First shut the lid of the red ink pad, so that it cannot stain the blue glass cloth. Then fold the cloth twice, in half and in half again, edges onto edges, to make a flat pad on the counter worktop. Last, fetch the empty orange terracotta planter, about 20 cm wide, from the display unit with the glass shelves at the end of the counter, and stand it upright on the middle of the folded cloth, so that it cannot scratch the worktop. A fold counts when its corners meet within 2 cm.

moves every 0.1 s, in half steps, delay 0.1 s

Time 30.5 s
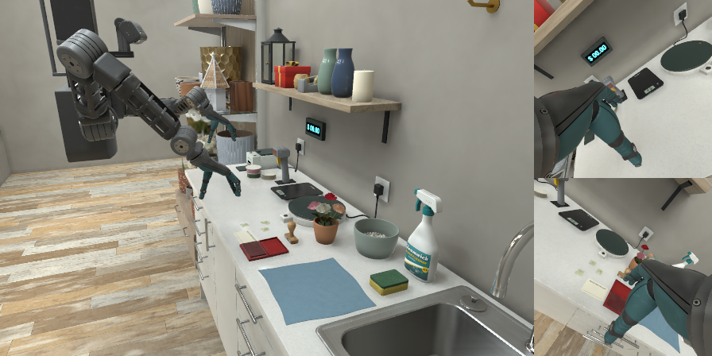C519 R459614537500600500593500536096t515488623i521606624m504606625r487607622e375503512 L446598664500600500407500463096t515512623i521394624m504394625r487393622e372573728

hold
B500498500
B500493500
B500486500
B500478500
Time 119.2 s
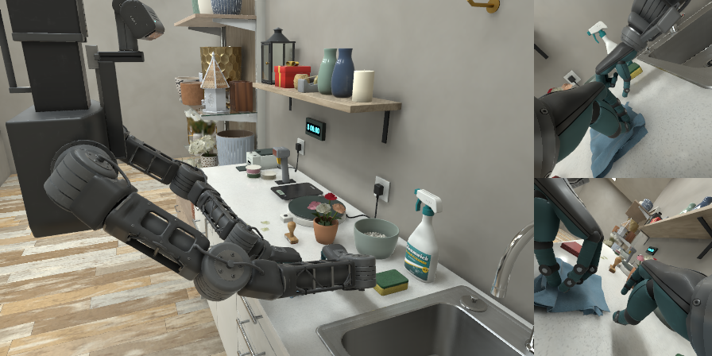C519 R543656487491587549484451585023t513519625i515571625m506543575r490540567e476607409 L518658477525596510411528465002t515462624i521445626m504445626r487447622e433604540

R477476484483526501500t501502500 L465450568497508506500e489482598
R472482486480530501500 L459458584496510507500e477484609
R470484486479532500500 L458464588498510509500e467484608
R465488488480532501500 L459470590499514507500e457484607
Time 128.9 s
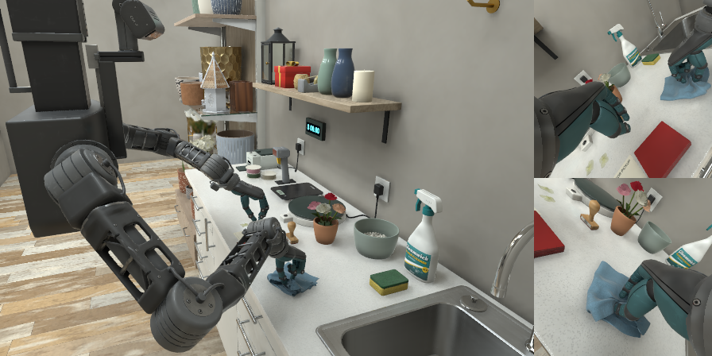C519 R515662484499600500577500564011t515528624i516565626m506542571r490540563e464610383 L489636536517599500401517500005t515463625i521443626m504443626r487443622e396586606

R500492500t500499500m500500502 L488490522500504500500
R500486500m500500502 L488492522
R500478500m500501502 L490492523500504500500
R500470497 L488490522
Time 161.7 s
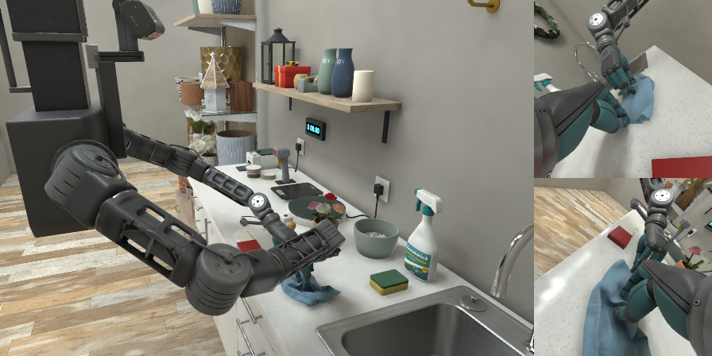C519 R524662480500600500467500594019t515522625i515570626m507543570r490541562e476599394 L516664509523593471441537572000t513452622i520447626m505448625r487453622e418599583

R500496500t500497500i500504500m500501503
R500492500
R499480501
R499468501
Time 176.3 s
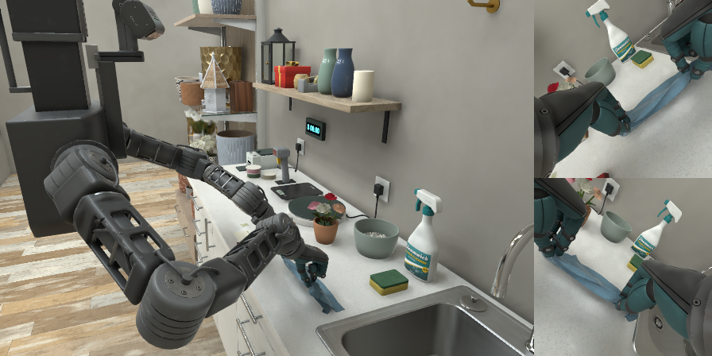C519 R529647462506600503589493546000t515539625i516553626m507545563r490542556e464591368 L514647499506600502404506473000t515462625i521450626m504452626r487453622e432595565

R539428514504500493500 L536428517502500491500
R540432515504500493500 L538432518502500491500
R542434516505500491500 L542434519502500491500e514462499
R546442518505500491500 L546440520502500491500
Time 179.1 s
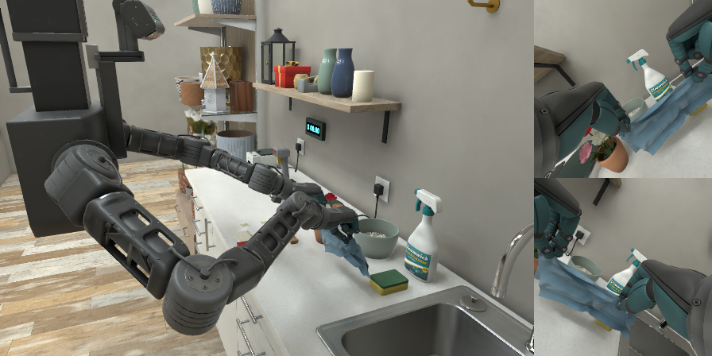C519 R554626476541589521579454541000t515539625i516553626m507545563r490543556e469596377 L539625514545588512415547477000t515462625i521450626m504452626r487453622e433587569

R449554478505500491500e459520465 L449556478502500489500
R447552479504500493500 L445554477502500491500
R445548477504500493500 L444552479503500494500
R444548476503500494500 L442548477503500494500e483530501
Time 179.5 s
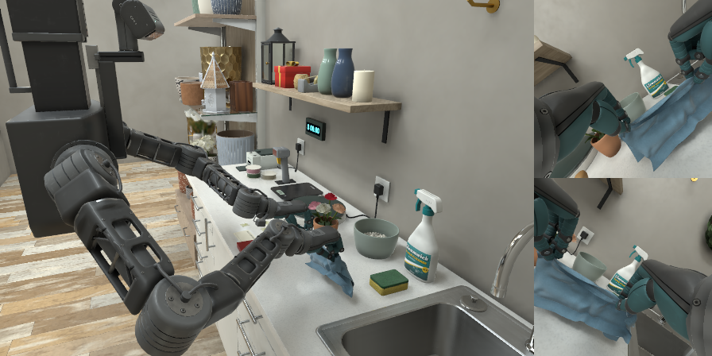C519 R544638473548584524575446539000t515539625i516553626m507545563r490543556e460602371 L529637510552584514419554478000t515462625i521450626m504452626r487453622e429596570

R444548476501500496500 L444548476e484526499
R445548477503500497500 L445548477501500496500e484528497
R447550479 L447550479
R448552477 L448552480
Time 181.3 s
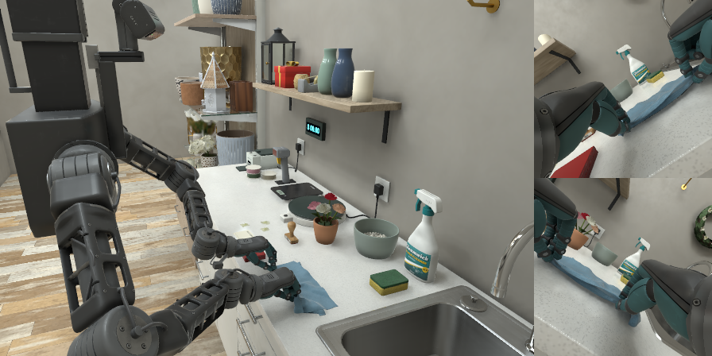C519 R517661462551582526573443538000t515538625i516553626m507545564r490543557e442606360 L502660499556582515421558478000t515462625i520449626m504450626r487451622e420610568

R491498498t499479500i498522499m500500502r500499506 L494498497t500521500i500480499r501481500
R488498495t500489500i499511499m500500502r500500504 L488498495500498503500t500510500m500491500r501491499
R483496492t500496500i500503499m500499503 L481498491
R474494490497500503500t500498500 L474494487499500504500i500499500
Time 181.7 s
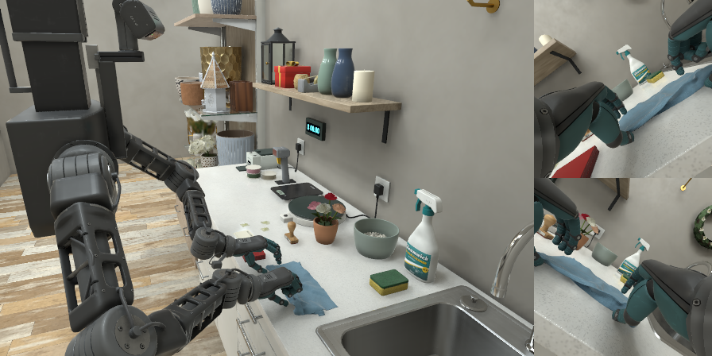C519 R515660461551582526573443538025t515520624i515575625m506544571r490541565e441606359 L501660499555582515421557478040t515481624i521426625m504426626r487425622e420611568

R471486490495500509500 L471484487496502510500
R475474491492500515500 L475474491495500517500
R486458495487500523500 L486458495493500526500e511480512
R494446497483500531500 L494446497490500532500e515472513
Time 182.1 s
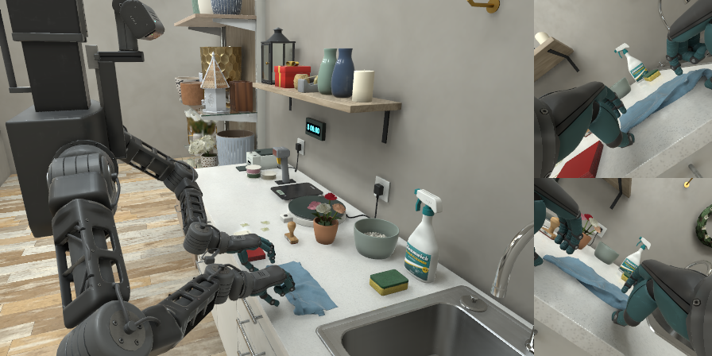C519 R509657459546586523576448539026t515518624i515575625m506543574r490541566e442600355 L495657497549586514417551477042t515482624i521425625m504425626r487424622e419611569

R506440503483500533500t500501500 L506438503490500534500e518468510
R510444504485498532500 L513442504490500534500e520470505
R507464504490498520500 L509464502494500522500
R500488503495500509500 L503486500498500509500
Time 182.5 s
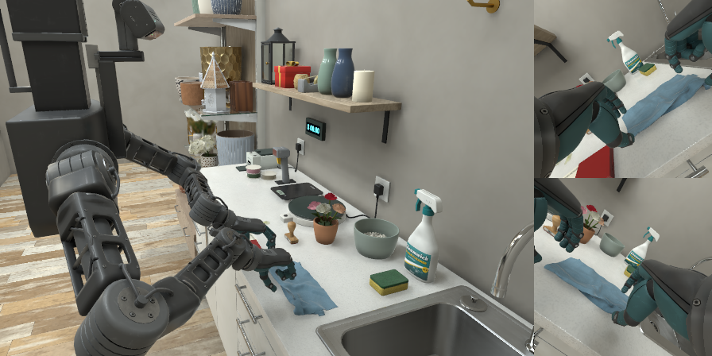C519 R509646459525596513585471544026t515519624i515575625m506543574r490541566e449591355 L494645497527596507407528474042t515482624i521425625m504425626r487424622e423604571

R496502502
L500502500
hold
hold
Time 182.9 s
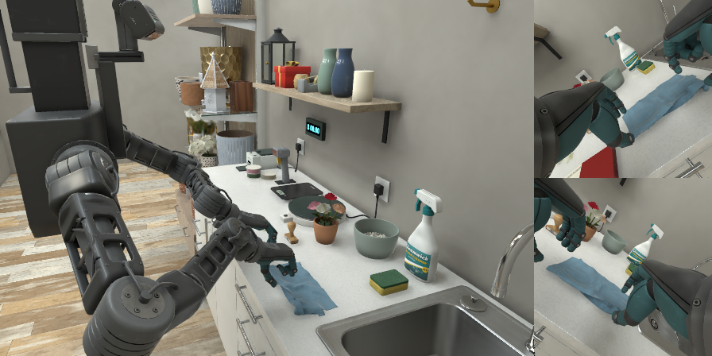C519 R509644459522597511586476545025t515519624i515575625m506543574r490541566e451591356 L495644497523597506406524474042t515482624i521425625m504425626r487424622e424604571

Rt500499501i500502501m500500501
Rt500492502i501509502m499501512r500499505
Rt500482502i503516502m498511532r499502527
Rt500475499i502524499m498540546r498528551
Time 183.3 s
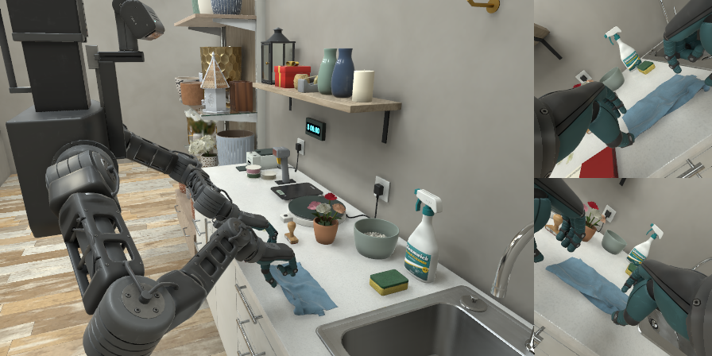C519 R509644459522597511586476545029t515516625i515579626m506543577r490540567e451591356 L495644497523597506406524474042t515482624i521425625m504425626r487424622e424604571

Rt500477497i504520497m498559537r498557549
Ri504513497m500551517r499557527
Rm500523502r499540505
Rm500509499r500516498
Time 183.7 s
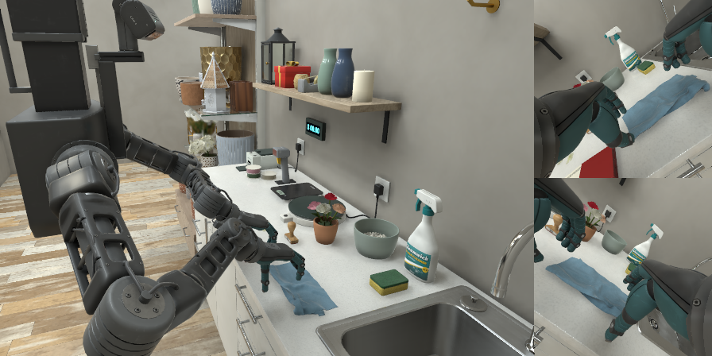C519 R509644459522597511586476545095t515490624i520602625m504597626r488588624e451591356 L495644497523597506406524474042t515482624i521425625m504425626r487424622e424604571

Rm500504500r500509499
Rr500504499
hold
R503500500500494500500t500517502i500488501m500488500r500488500 L501500501t500496499i500501500m500502499r500503500
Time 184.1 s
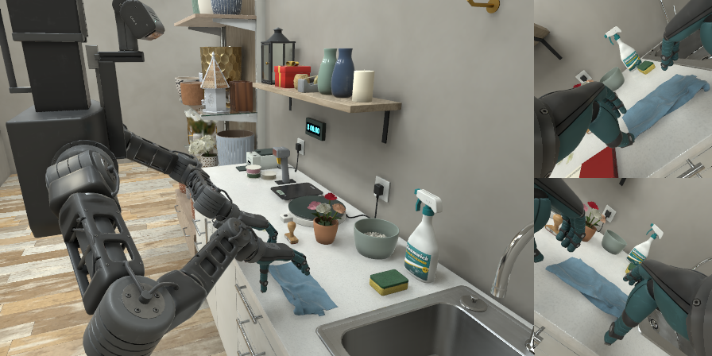C519 R509644459522597511586476545096t515488623i521606624m504606625r488607622e451591356 L495644497523597506406524474042t515482624i521425625m504425626r487424622e424604571

R510502501499486501500 L506502505499498501500t501488498i500506499m500504499
R516504503496478502500t500514501i500487500m500489500r500488500 L512504508497496503500t500496500i500501500m500502500r500503500
R522504506493470502500t500509500i500489500m500488500r500489500 L515506511499494504500t500489498i500506499m500504499
R524506506493466502500t500510499i500488500m500488500r500489500 L516506512497492506500t499504501i500500501m500501500
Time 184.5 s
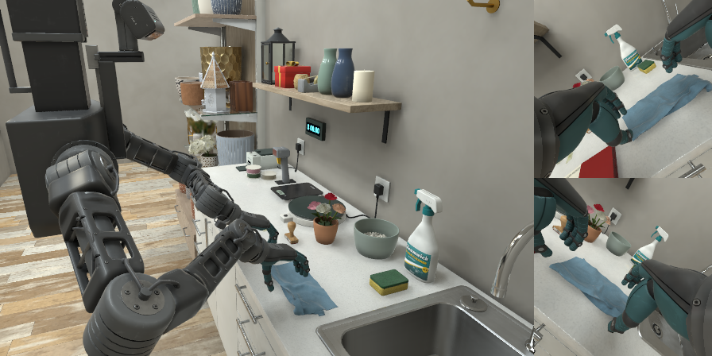C519 R511645459520597512582477553075t515504625i521593625m504595625r488595622e451589355 L496644497522597506407523472031t516474623i521428625m504428625r487427622e424604571

R527506506493466502500t500511500i500488500m500488500r500489500 L516508512497492506500
R527506506494466503500t500510500i500488500m500488500r500488500 L516508515497494506500i500498501m500499501
R524506506494464503500t500501500i500499500m500499500r500493500 L516508515497494506500
R526506504493464502500t501511498i499494499m500497499r500494500 L518506513497494506500
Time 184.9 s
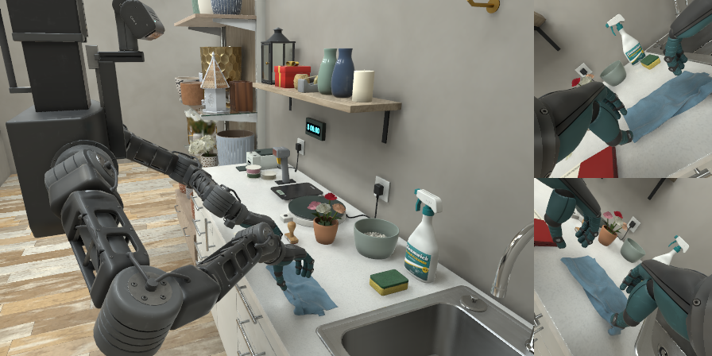C519 R516646461515598511566482573048t515515625i521578625m504580626r488580622e455587357 L499646500517598505407518467034t515477624i521428626m504429625r487428622e424604570

R527506506493464502500t500503500i500497500m500495500r500496500 L518506510499494504500
R526506507494466503500t500503500m500495500 L518506513499492504500
R523506507494466503500t500498500i500501500m500499500 L518508513497492506500
R524508506493464502500t501511498i500494499m500498499 L516508512496494504500
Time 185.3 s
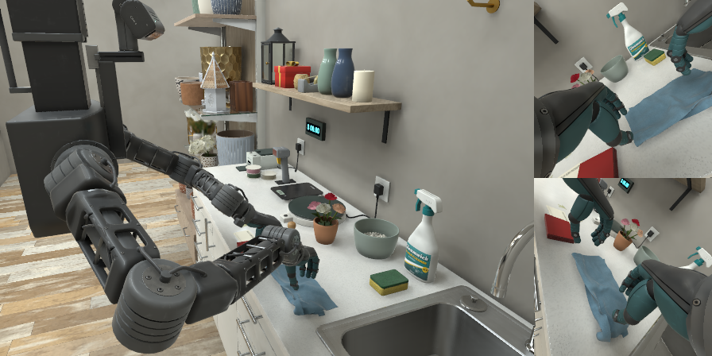C519 R522647462510599510546486588038t515521624i521573625m504574625r488574622e459587360 L503647503513599505408514462034t515478624i521428626m504428626r487428622e425604569

R526506507493464502500t499500500i500499500m500499500 L516508512496494504500e506494497
R526506507493464502500 L516506515497494506500
R526506507493464502500t499495501i500503501 L518506513497494506500
R524506506493464502500 L516508512497492506500
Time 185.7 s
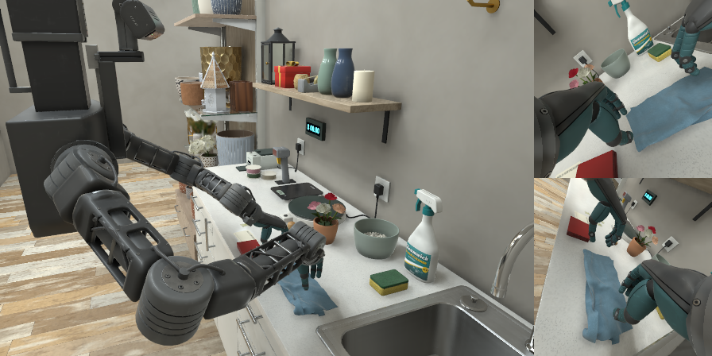C519 R527649463506600508522491597035t515523624i521571625m504574625r488573622e465590367 L506649505509600503410510458034t515478624i521428626m504428626r487428622e426603568

R524506506494466503500i500501500 L516508512499492504500
R526506507494466503500 L516508512499494504500
R526508507493464502500 L518508513497494506500
R524506506493466502500 L516506515497494506500
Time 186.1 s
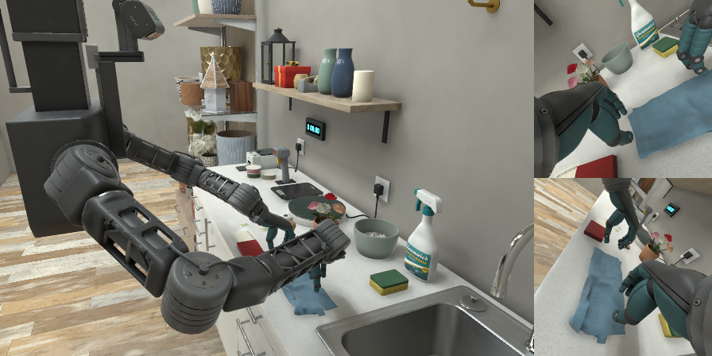C519 R532650464502600505496495600037t515521624i521573626m504574625r488573622e471593377 L509651508505600502412505453034t515478624i521428626m504428626r487428622e427603566

R524506506493468502500 L515506513499494504500
R520506505494472500500 L513506509497494503500
R514504505496478502500 L510504507497496503500
R509502502497486500500 L506502505
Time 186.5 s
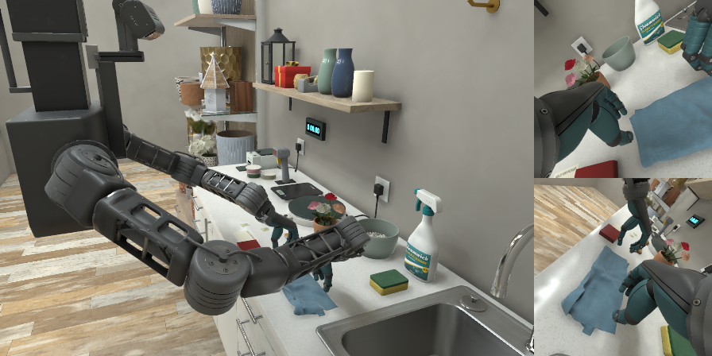C519 R537651465500600501472499596037t515521624i521573625m504574625r488573622e477594389 L513652511501600501414501449034t515478624i521428626m504428626r487428622e428603565

L503502503500498500500
hold
hold
hold
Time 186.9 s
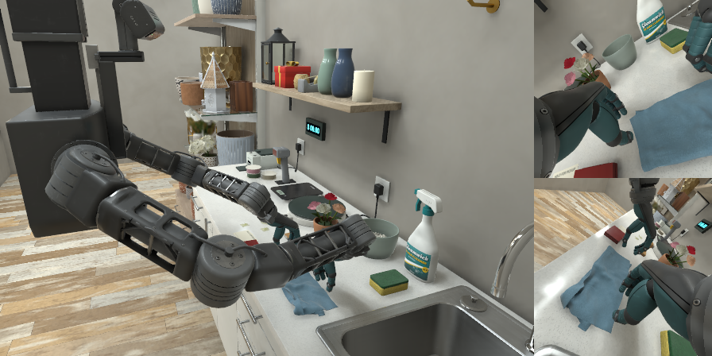C519 R538652466500600500466500594037t515521624i521573625m504574625r488573622e479594392 L514653511500600500415500448034t515478624i521428626m504428626r487428622e428603564

R511526502499496501500 L500518503503502508500
R522550506497494500500e512506543 L502536504505502512500
R515552508 L502544504505500510500
R506542503 L500540500
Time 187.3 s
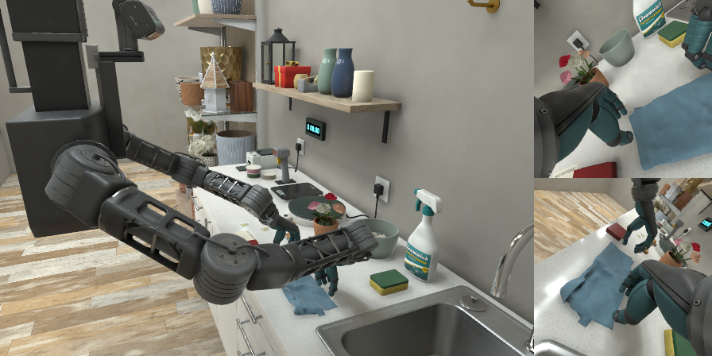C519 R540657466499600499464500593037t515521624i521573625m504574625r488573622e480595397 L514656512496600502414497448034t515478624i521428626m504428626r487428622e429603562

R500532497 L499530499
R500520500 L500518500
R501510501 L501510501e501496501
R500512500 L500506500
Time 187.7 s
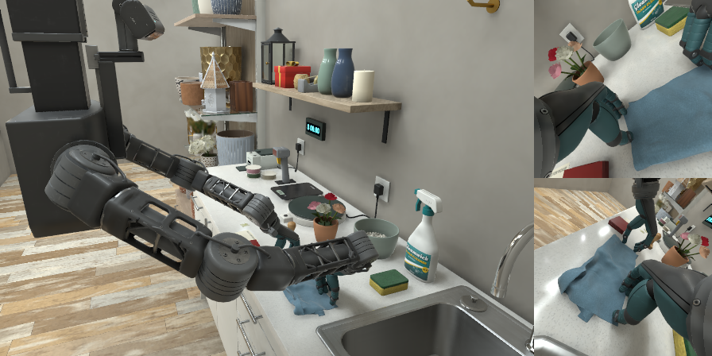C519 R541663466500600499464501593037t515521624i521573625m504573625r488573622e480597400 L513663512494600503415496448034t515478624i521428626m504428626r487428622e428605560

hold
L497504500
hold
L497504500499500501500i501498500
Rt500505500i500496500m500496500r500494500 Lt500495500i501504500m500505500r500505500
R494510500 L497506500501500499500
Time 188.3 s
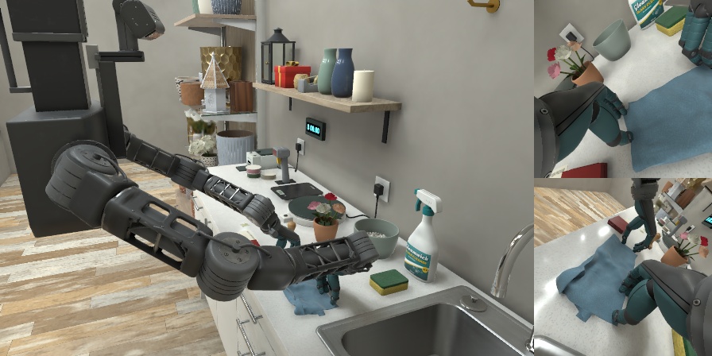C519 R541663467500600500464500593037t515521624i521572625m504573625r488573622e480597400 L514663512495600503415497448034t515478624i521429625m504428626r487428622e428605560

R494510503i500496500m500496500r500494500 L496506499503500497500t500495500i500504500m500506500r500505500
R493508505t500505500i500496500m500496500r500494500 L494508497t500496500i500505500m500506500r500505500
R492508506i500496500m500496500r500494500 L496508499500500500500t500496500m500506500r500505500
R492510506t500505500i500496500m500496500r500494500 L496508502500500500500t501496500i500504500m500506500r500505500
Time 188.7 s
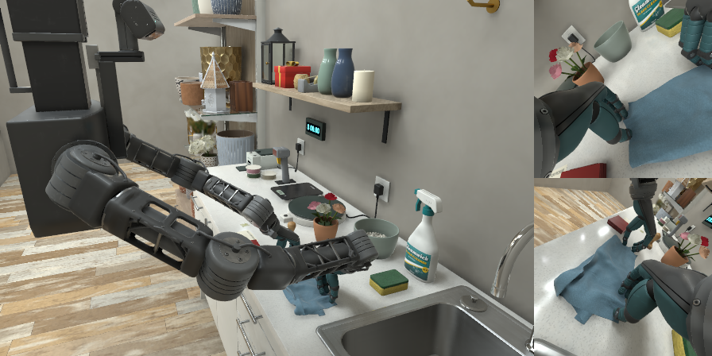C519 R541663468500600499464501593027t515526624i521567625m504567625r488565622e480597400 L514663512497600504415499448022t514472624i521435625m504436626r487435622e428605560

R492510506t500505500i500496500m500496500r500494500 Lt501496500i500504500m500506500r500505500
R492510506t500505500i500496501m500496501r500494500 Lt501496500i500504500m500506500r500505500
R490510508t500505500m500496501r500494500 L496510502t500495500i500504500m500506500r500505500
R490510508t500505500i500496500m500496500r500494500 Lt500495500i500504500m500506499r500505500
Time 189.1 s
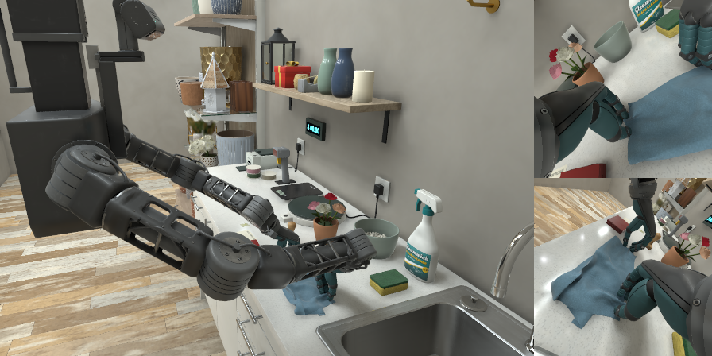C519 R541663469500600499464501593016t515530625i521561625m504562625r488557622e480597401 L514663512497600504414499448012t515468624i521439625m504443626r487441622e428605561

R490510508t500505500i500495500m500495500r500494500 Lt500495500i500504500m500506499r500505500
R490510508t500506500i500496500m500495500r500494499 Lt501495500i500504500m500506500r500505500
R490510508t501506500i500496500m500495500r500494499 L493508502t501494500i500504500m500505500r500505500
Rt501506500i500496500m500495500 Lt501494500i500504500r500505500
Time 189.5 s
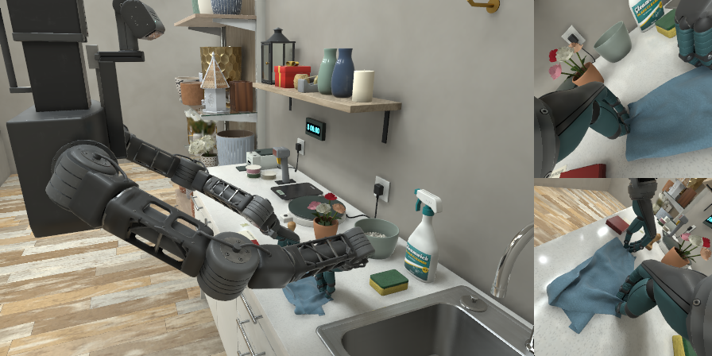C519 R540663471501600499464501593005t514535625i521555625m504555625r488550622e480597401 L514663512497600504415499448001t514463625i521444625m504451625r487447622e428605560

Rt501507499i500496500m500495500r500498500 Lt501494500i500505500r500505500
R493510502t501507500i500495500m500495500 L496510502t501493500i500505500
Rt501502499i500495499m500495500 Li500506499
Rt501505498i500497499m500499499 Lt501495498i500503499
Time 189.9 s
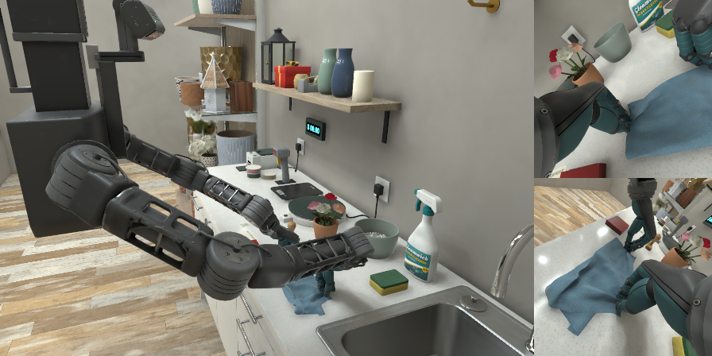C519 R540663471501600499464501593000t515538626i521552626m504551626r488547621e480597401 L514663511497600504414499448000t514461626i521448626m503452626r487452622e428605561

R493510499t502517494i499491496m500495497 Lt502482494i499511496m501505498
Rt503529489i498486494m501493496 Lt504470488i498517493m501508496
Rt505536483i497482491m501490495 Lt505462483i497521490m501510494
Li498522490
